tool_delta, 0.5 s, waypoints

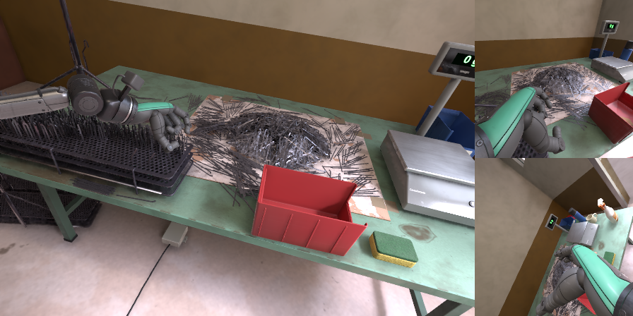R 246 -47 228, -38 6 92, 89 31 34, 96, tips 15 -12 123, 21 106 124, 4 106 125, -13 107 122, -28 104 102. L -90 348 504, 61 79 -11, -31 11 -95, 25, tips 16 -19 107, 16 -75 108, 6 -43 74, -10 -40 66, -22 -39 59. Camera 537, 7 60 79, 99 -11 0

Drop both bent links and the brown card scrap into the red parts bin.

R500500500500500500500 L346520419499500486499t500499500i500500500m500500500r500501499l500500500
